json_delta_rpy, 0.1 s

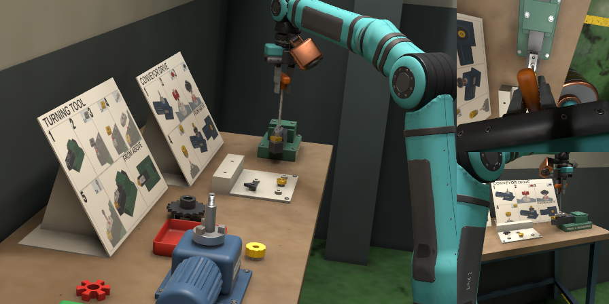R 595 -487 208, 0 0 -100, -87 -49 0, 19. Camera 85 1523 643, 30 -91 -29, -94 -33 7

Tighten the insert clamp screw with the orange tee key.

{"arm": {"position": {"x": -0.1, "y": 0.2, "z": -1.6}, "grip": 0.00}}
